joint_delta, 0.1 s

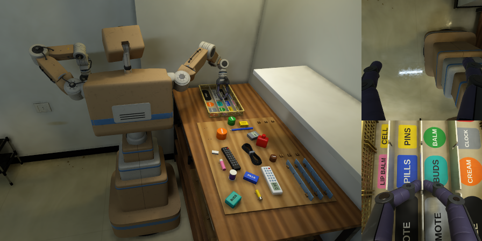R joints -53 140 -16 69 -61 64 3, 214 -613 28, -55 10 -83, 11 99 4, 0, tips 0 -7 145, 0 7 146. L joints 129 45 -100 133 -84 27 -92, 307 270 95, 0 0 -100, 0 -100 0, 126, tips 0 75 146, 0 -74 147. Torso joints 346. Base. Camera -1102 -66 882, 78 -15 -60, -18 -98 1

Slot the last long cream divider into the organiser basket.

R499500500500500500500500t500497500i500503500
